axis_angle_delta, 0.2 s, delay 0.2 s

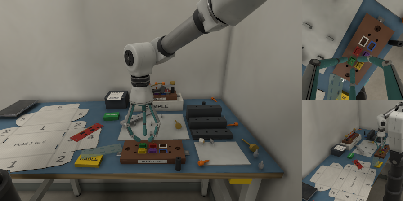R 287 -344 60, -1 0 -100, -100 -8 1, 31, tips 0 -22 199, 19 11 200, -19 11 199. Base. Camera -220 -435 435, 91 11 -41, 10 -99 -4

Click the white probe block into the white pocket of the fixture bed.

position: 1.9 -8.7 0.4; rotation: 0.02 -0.14 -0.99 2.0; gripper: 3.2; thumb: 0.0 0.0 0.0; index: 0.0 0.0 0.0; middle: -0.1 0.0 0.0
